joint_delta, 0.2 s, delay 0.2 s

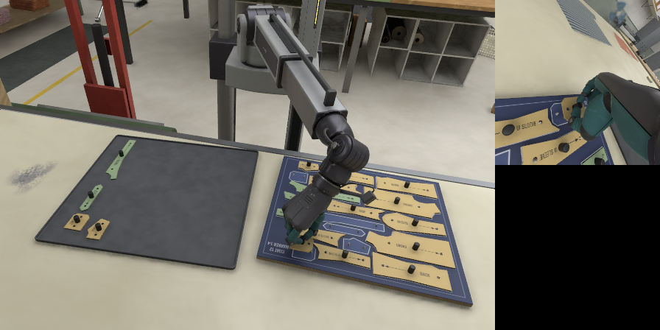R joints -21 86 238 -35 -74 74, 804 181 48, -1 0 -100, 67 -74 -1, 0, tips 18 36 104, 19 59 104, 7 33 73, -8 28 67, -17 30 59. Torso joints 599. Base. Camera 1341 106 685, -78 -8 -62, -14 99 4

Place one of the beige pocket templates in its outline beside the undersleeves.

R492489507498494532501t500502498i500496498m500500501r500500498l500500501 B500500500
